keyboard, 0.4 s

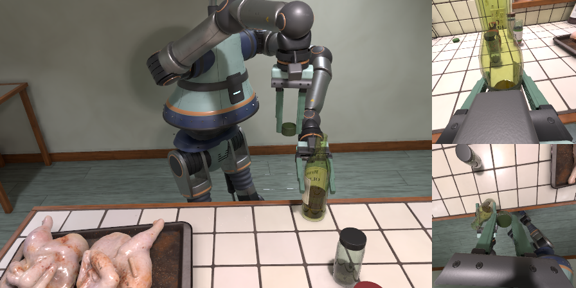R 145 344 667, 0 100 -1, -97 0 25, 31. L 226 526 675, -10 38 -92, -99 0 11, 63. Camera 1539, -3 49 87, 100 6 0

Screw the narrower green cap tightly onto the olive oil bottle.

R> d48 r2 w13 q16 x31 L> x10
